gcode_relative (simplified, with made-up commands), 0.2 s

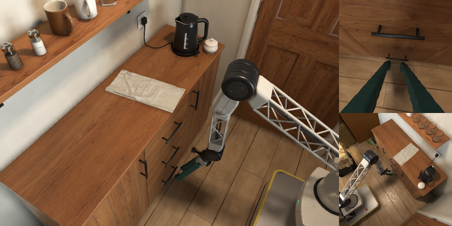R 847 140 206, 40 7 -91, 1 -100 -7, 50. Camera 513 942 1822, 31 -57 -76, -86 -51 3

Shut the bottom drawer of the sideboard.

G91 G1 X-34.3 Y-0.6 Z30.2 A0.1 B0.7 C0.3 S90.2
